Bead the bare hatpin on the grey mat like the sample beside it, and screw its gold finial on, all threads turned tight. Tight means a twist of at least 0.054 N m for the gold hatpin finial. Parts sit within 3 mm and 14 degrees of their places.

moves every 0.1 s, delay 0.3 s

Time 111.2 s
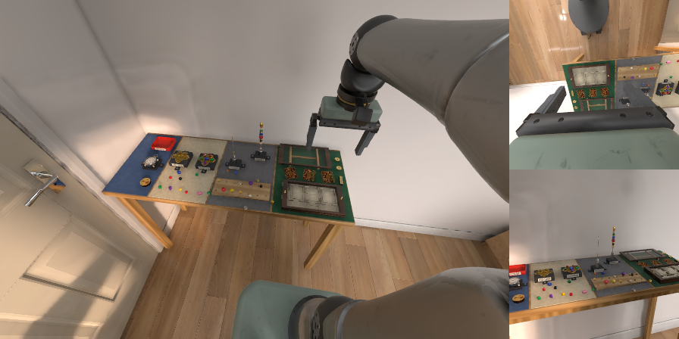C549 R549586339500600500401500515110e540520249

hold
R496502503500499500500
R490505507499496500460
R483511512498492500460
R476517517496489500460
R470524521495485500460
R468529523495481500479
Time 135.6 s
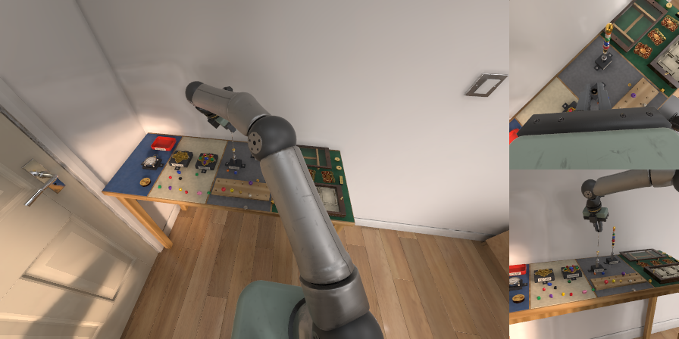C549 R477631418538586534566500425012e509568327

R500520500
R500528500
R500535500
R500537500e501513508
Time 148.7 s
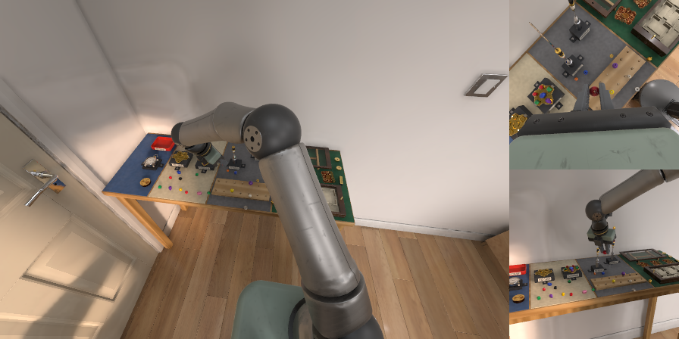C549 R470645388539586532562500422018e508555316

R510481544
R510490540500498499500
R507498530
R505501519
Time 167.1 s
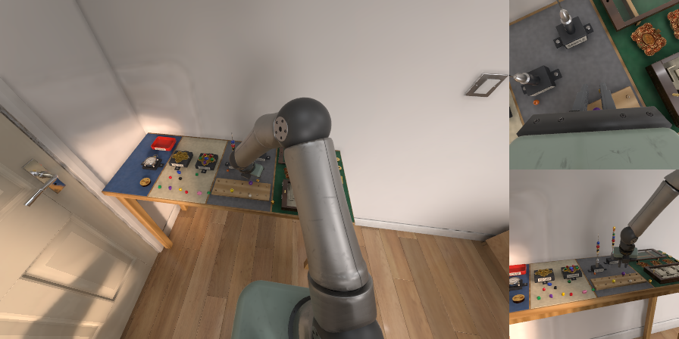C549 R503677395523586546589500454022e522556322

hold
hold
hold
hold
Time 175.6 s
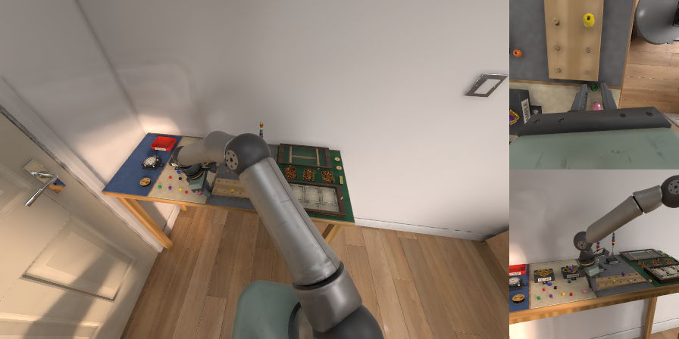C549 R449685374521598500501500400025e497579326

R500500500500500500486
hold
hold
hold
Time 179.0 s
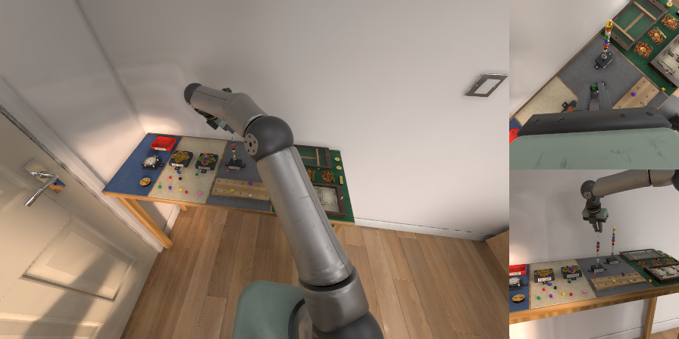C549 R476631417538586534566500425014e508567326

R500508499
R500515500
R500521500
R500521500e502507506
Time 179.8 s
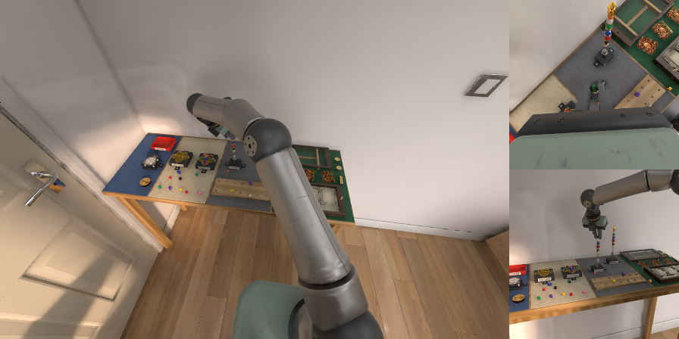C549 R476640417539586534566500425014e508570327

hold
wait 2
R495500493
R489500485500501500500
R489502473500508500500
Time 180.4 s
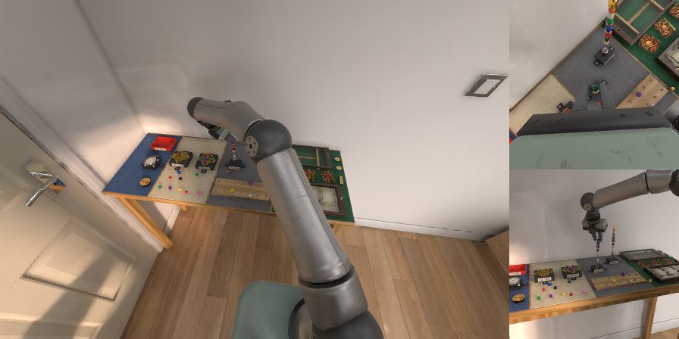C549 R476643417539586534566500425021e508571328

R494507463500516500500
R503512460500524500500
R510516461499529500500
R515518466499531500500
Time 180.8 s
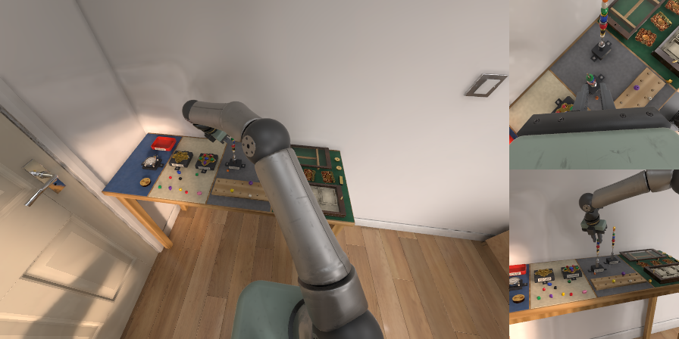C549 R473644410540586532563500422021e506568325

R517518470500532500500
R518518473500532500500
R519519474499532500500
R519520475499532501500
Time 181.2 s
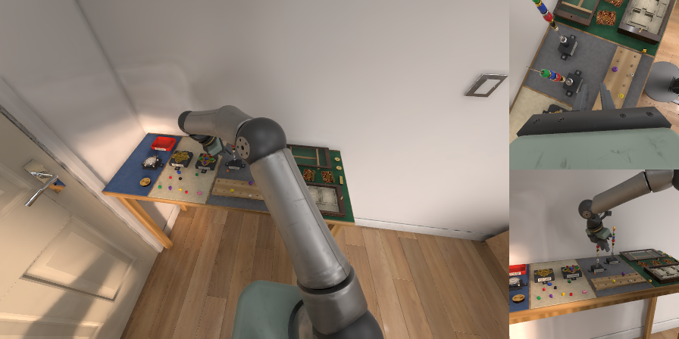C549 R476650394549586514526500404021e504566323

R519521477500532501500
R520523477500532500500
R521525476500531500500
R520527477500528500500
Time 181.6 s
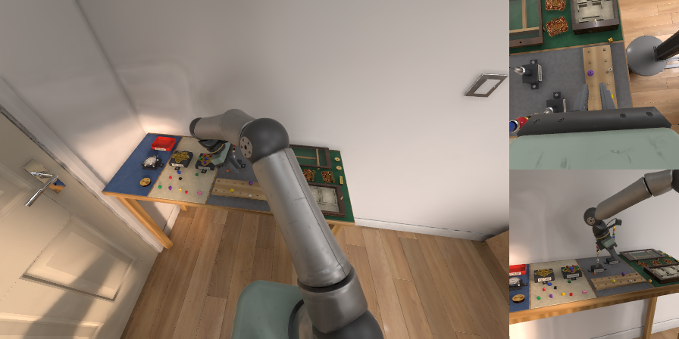C549 R484658382550586489478500403021e506568325

R517528480500524500500
R511524486499514500500
R507517491499506501500
R503509496
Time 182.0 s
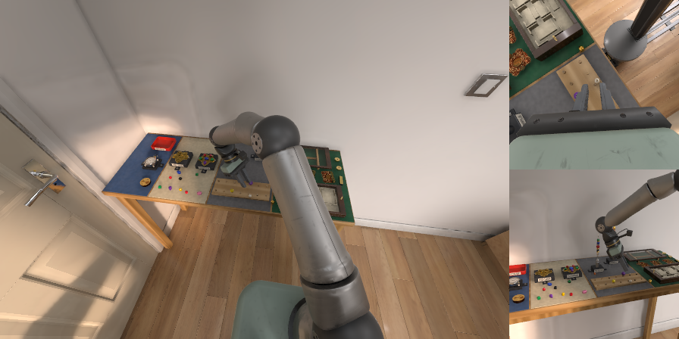C549 R493669372539586468436501423021e512568328

hold
hold
R500499500
hold
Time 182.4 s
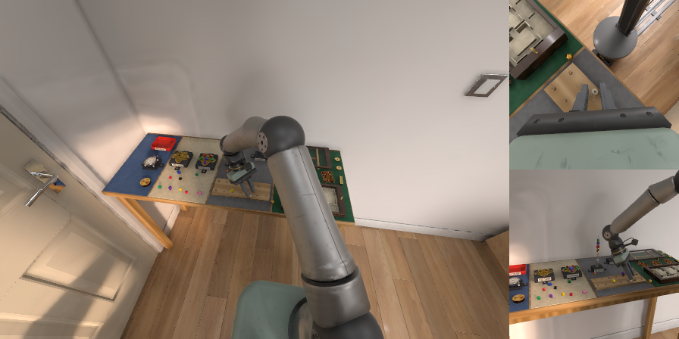C549 R497677367534586462426499433021e515570330

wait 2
R500503500
R500507500
R500510500
R500511500
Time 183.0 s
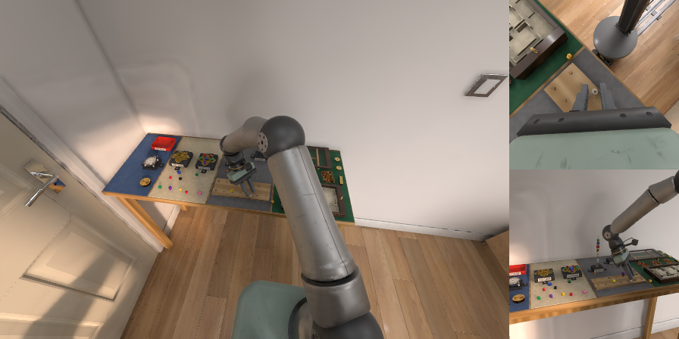C549 R497677367534586462426499432021e515570330

R500508500
R500505501
hold
hold
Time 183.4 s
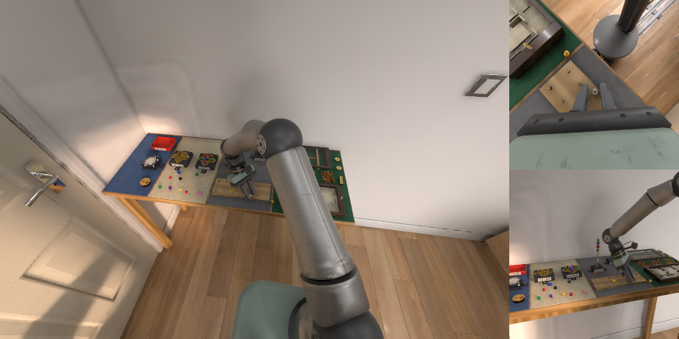C549 R497682367534586462426499432021e514572331

R500500500500500500488
hold
hold
hold
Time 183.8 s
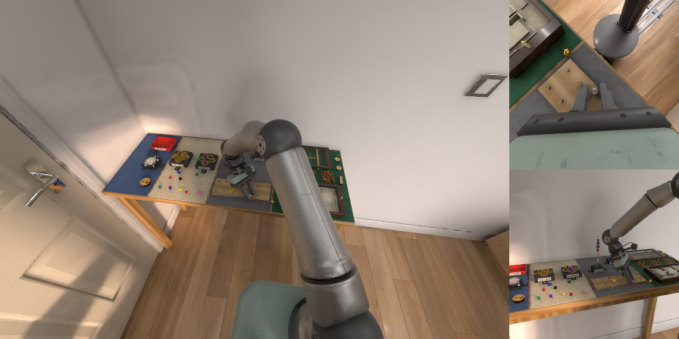C549 R497682367534586462426499432016e514573332

R500500499500500500497
hold
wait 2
R500494501
R500487501500499500500
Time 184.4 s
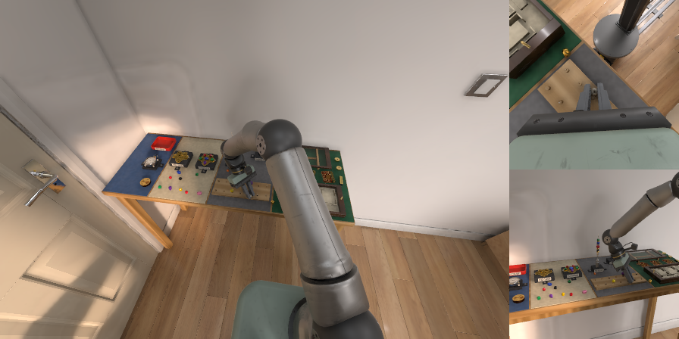C549 R497682367534586462426499432012e514573331

R499476503501494500500
R498467505500488499500
R496460510500482499500
R495458515500477500500
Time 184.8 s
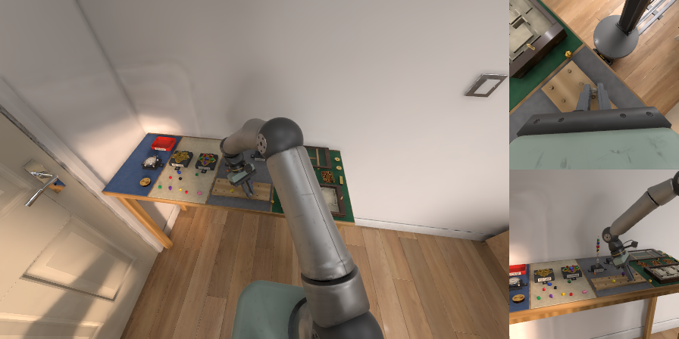C549 R497679367535586463427500431012e514571331

R493458518500474500500
R492461521500472500500
R492464524500471499500
R491467526500471499500
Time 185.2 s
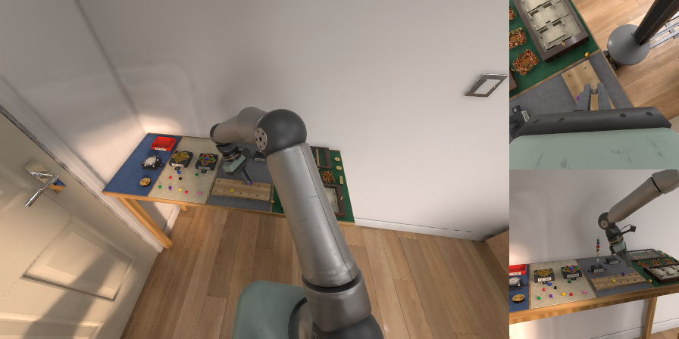C549 R495661373544586475451500413012e513563325

R489470528500471500500
R489473530500471500500
R488474532500471500500
R487476535500472500500
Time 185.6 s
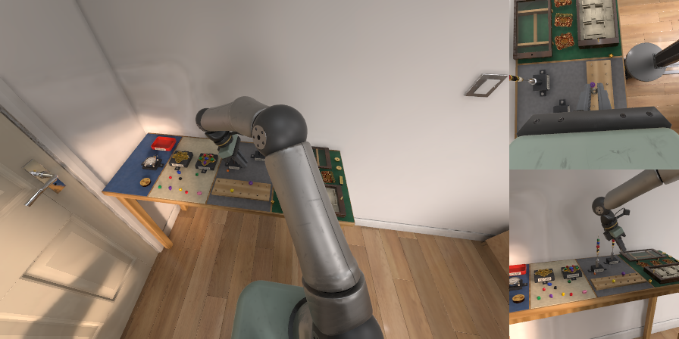C549 R491645383551586496493500400012e512558321

R486480539501472500500
R484484541501473500500
R484489540500476500500
R485495536500481500500
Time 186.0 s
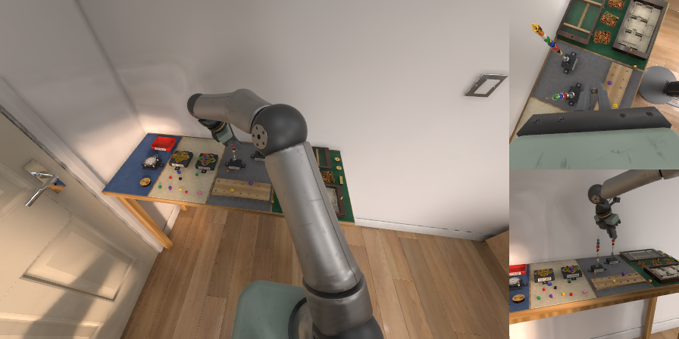C549 R485634398548586518536499407012e511557320

R489500527501488501500
R492502517501494501500
R497502509
hold
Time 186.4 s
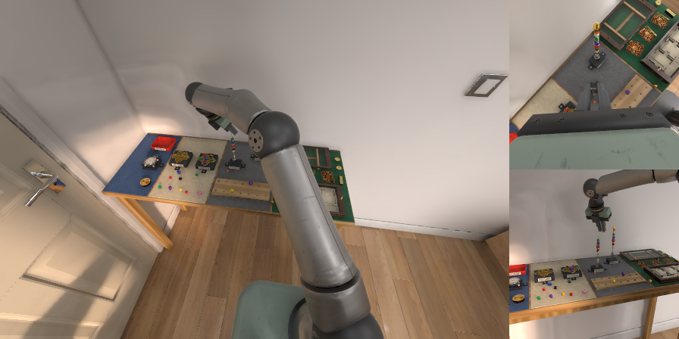C549 R479630415539586532564499423012e510564324

R500500500
hold
hold
R500502500
R500505500
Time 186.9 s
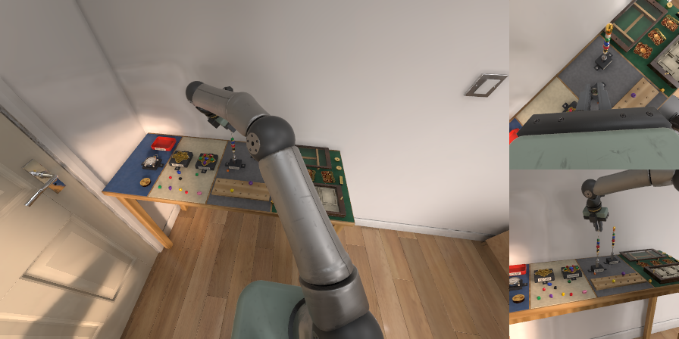C549 R477630418538586534566500425012e509567326

R500507500
R500508499
R500511499
R500515500
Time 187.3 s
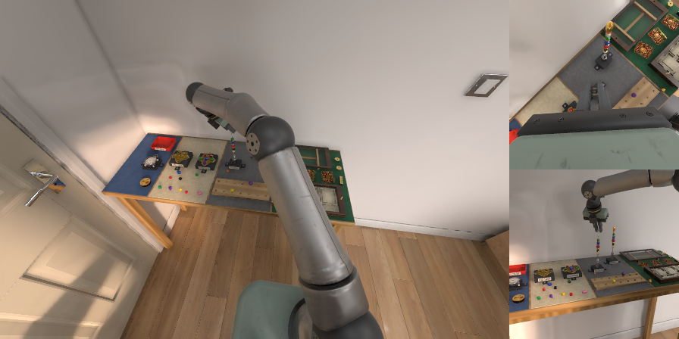C549 R477632418538586534566500425012e509568326

R500515500e502506505
R500512500500500500510
R500506500500500500508
hold
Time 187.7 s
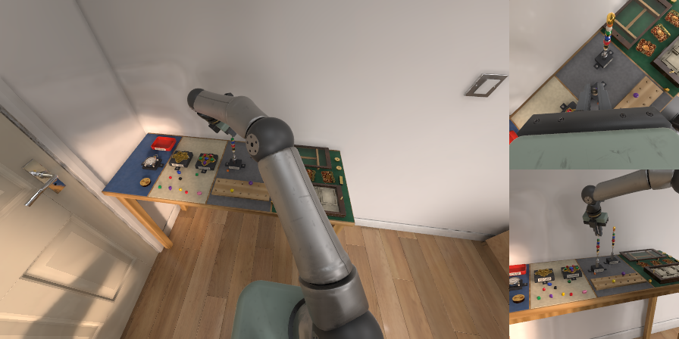C549 R477637418538586534566500425012e508569327

hold
hold
hold
R494500494
R487502488500499500500
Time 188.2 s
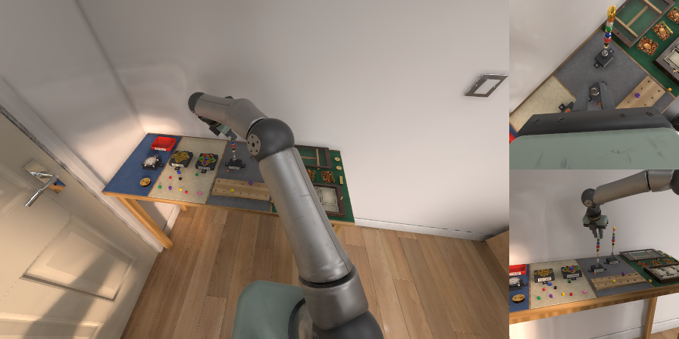C549 R477639418538586534566500425020e509570328

R481513483500496500500
R481526482500492500500
R486537487500488500500
R492544493500485500500
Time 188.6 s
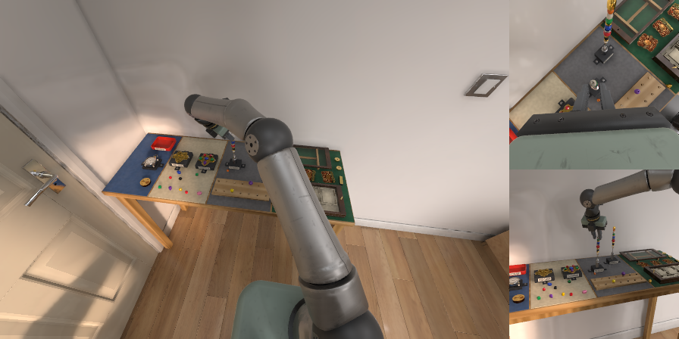C549 R473640414537586535567500426020e508569327

R498547497499483500500
R500546498499483500500
R500543499500485501500
R500541499500487501500
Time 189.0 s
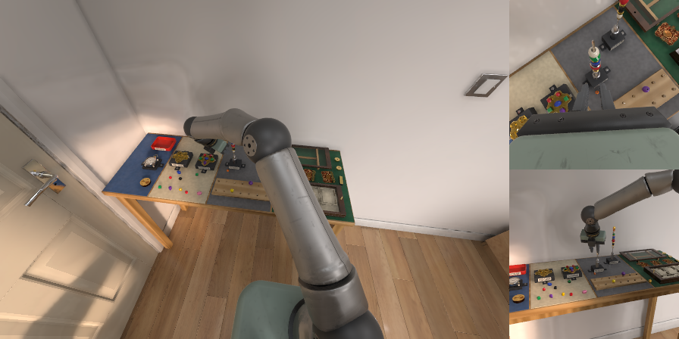C549 R468658409530586541580500440020e507568326

R500532499500492500500
R500521499
R499510499
hold
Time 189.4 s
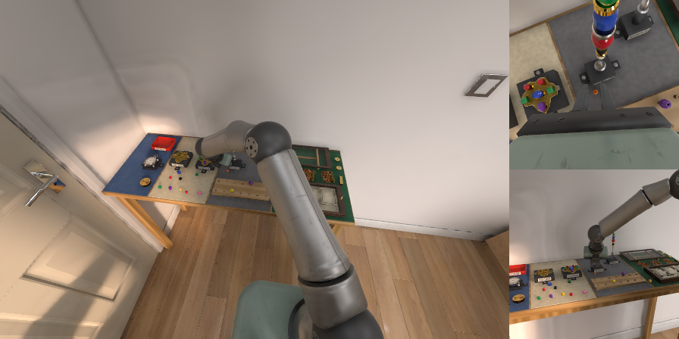C549 R468676409521586546591500459020e508573329

hold
hold
hold
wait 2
R500507500
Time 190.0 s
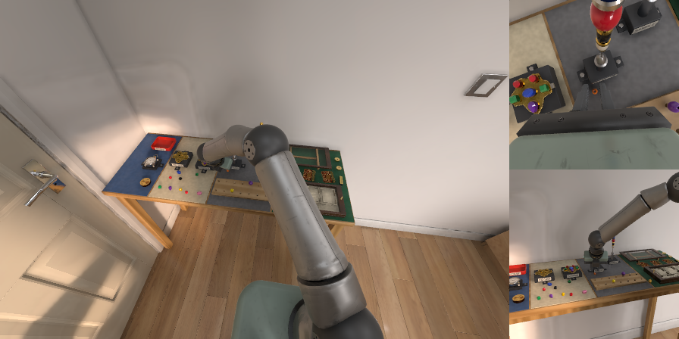C549 R468680409520586546592500460020e507575330

R500513501
R500512501
R500507500
R500503499
hold
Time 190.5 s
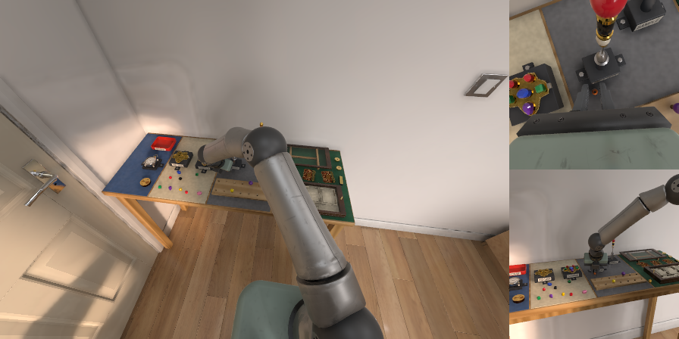C549 R468684409520586546592500460020e506577330

hold
R500500500500499500489
hold
hold
hold
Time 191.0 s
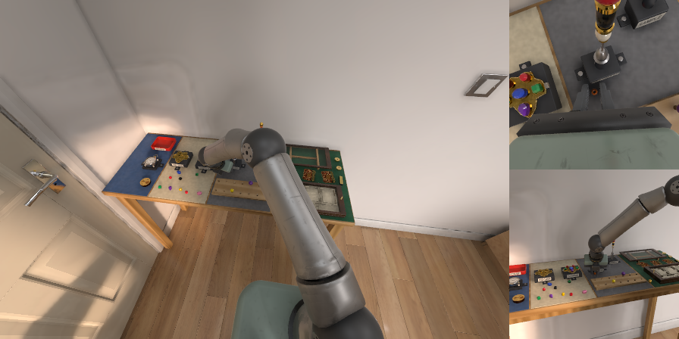C549 R468685409520586546592500460020e506578331

hold
R500500500500501500497
R500500500500501500504
R500500500500500500500
hold
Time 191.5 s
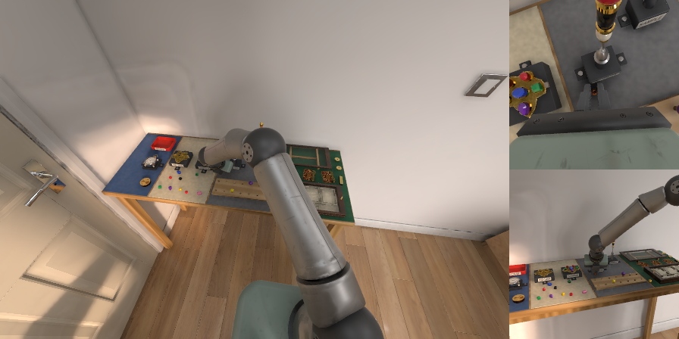C549 R468685409520586547592500460012e506578331

R500499500
R500494500
R500486500e506493499
R500474500500503500500
R501462501500506500500
R501453501500509500500
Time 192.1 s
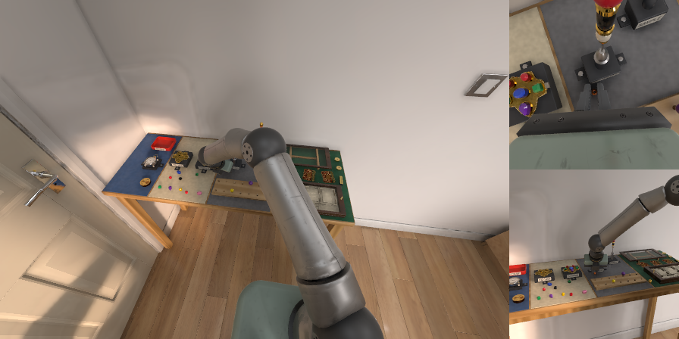C549 R468684409520586546592500460012e506577331

R503449501500512500500
R503447501500513500500
R503447502500514500500
R505448504500514499500
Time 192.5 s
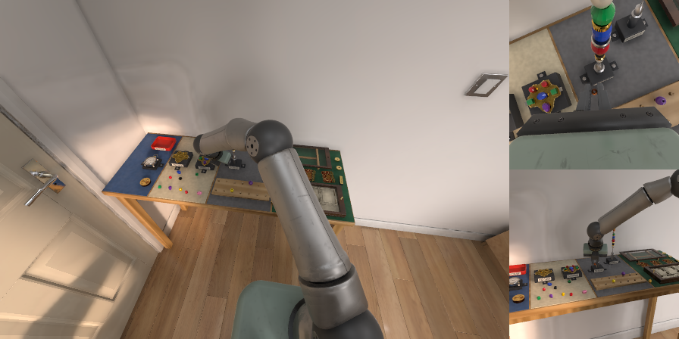C549 R468668409524586545588500453012e509570328

R508450507500513499500
R512457512500511500500
R515466516500509500500
R515482516500506500500
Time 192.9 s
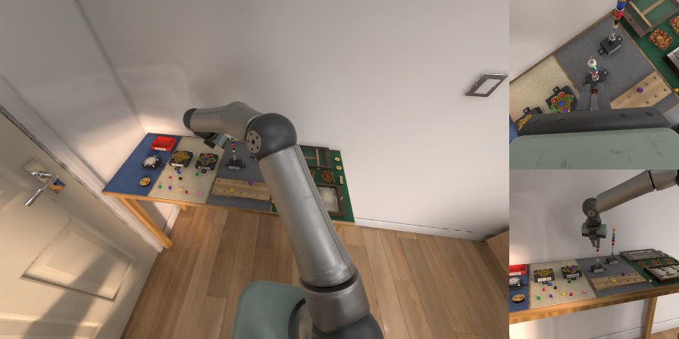C549 R470645410533586539576500436012e508564324

R511496513500503500500
R506502508
hold
hold
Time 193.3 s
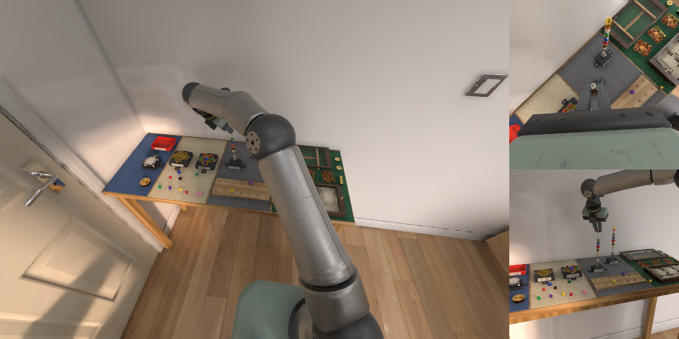C549 R475630415537586534567500426012e509566325

R500502500
R500505500
R500507500
R500508500
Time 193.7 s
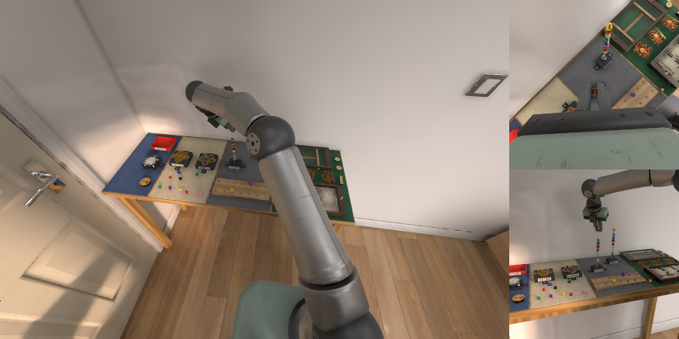C549 R477630418538586534566500425012e509567326

R500511500
R500513500500500500512
R500509500
hold
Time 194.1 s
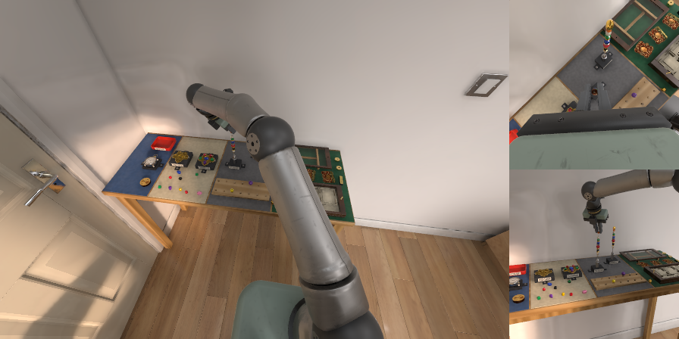C549 R477633418538586534566500425012e509568327

hold
hold
hold
R495499493
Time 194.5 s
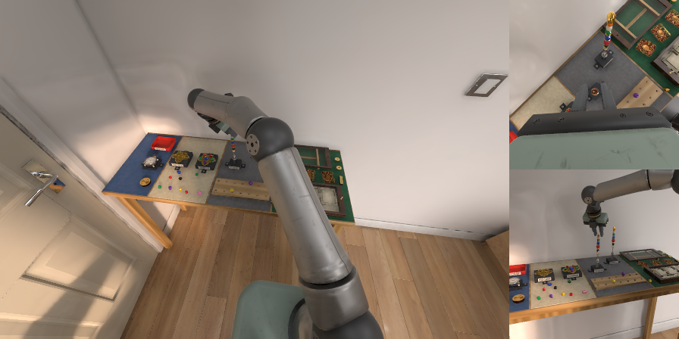C549 R477637418538586534566500425024e508569327

R491500484
R495504471499503501500e507481491
R504510460497507503500
R517516456495511506500
R525520456494515508500
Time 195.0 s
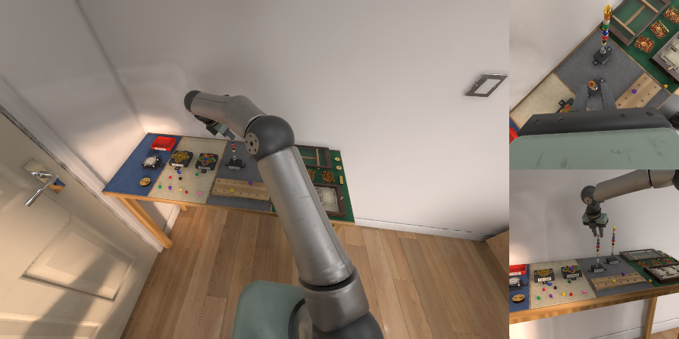C549 R475637413538586533566500425024e508567326

R532523460494518510500
R534524463494518511500
R536525466494519512500
R536526467495520512500
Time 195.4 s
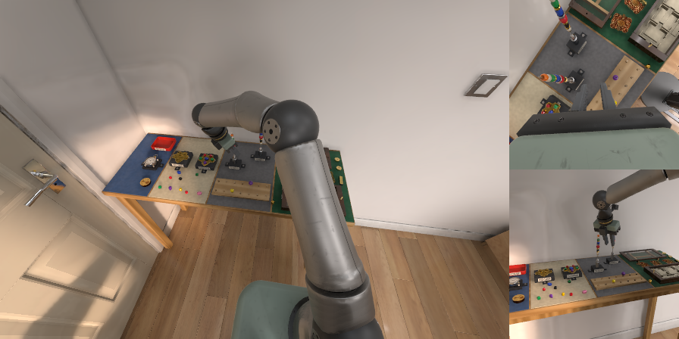C549 R483645394534592521551501414024e516556320

R536527469496519512500
R535528470497518512500
R535530472498517511500
R533531474499515510500
